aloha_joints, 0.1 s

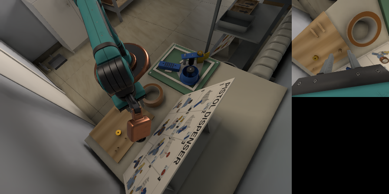R joints 28 15 84 1 82 -7, 716 -353 92, 0 1 -100, 36 93 1, 43. Camera 972 -441 605, -43 25 -87, 75 63 -19
[0.497, 0.254, 1.463, 0.010, 1.426, -0.130, 0.39]

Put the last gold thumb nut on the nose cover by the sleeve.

[0.585, 0.301, 1.409, -0.002, 1.431, -0.355, 0.39]
